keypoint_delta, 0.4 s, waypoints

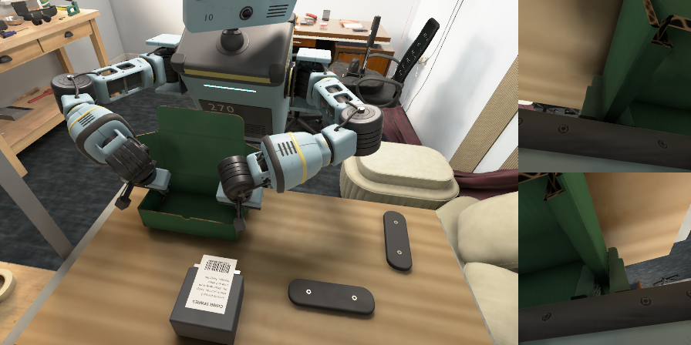R -272 564 556, 1 89 46, -99 -7 16, 11. L -26 585 510, 6 92 38, -98 -1 18, 9. Base. Camera 627, 2 66 75, 100 -3 0

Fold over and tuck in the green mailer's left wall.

R498504501502498499512501498 L497502499506498503497498504 B500500500
